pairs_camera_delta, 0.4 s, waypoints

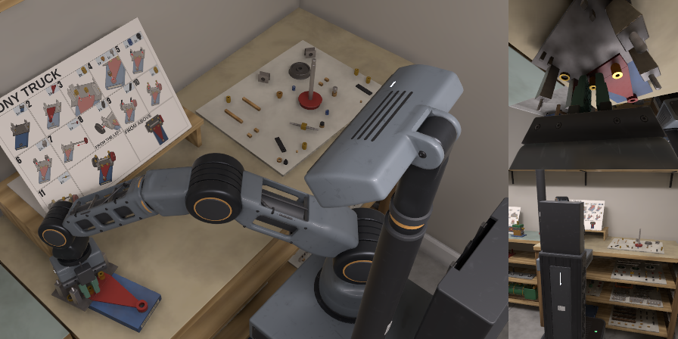R -356 251 1284, 11 76 64, 83 -42 36, 11. Base. Camera 1186, 0 -65 -76

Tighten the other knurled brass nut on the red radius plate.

position x=+0 y=+0 z=+0 rotation rx=+0.0 ry=-0.1 rz=-0.1 grip=+15
